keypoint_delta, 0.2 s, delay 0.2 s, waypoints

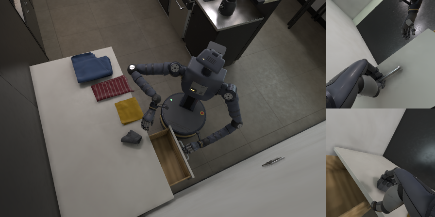R 53 1401 484, -2 87 -49, -49 -43 -76, 56, tips 15 11 125, 21 82 125, 4 82 125, -13 83 122, -28 85 109. L 342 1561 356, -85 37 -36, 35 93 14, 0, tips 15 -43 122, 20 -51 124, 4 -49 122, -13 -50 121, -28 -58 109. Base. Camera 2252, 10 90 42, 99 -11 0

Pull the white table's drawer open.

R501498500502502504499499497t500500500i500500500m500500500r500500500l500501500 L532498510500500500500500500t506465479i499518491m501504498r501505498l501503499 B500500499
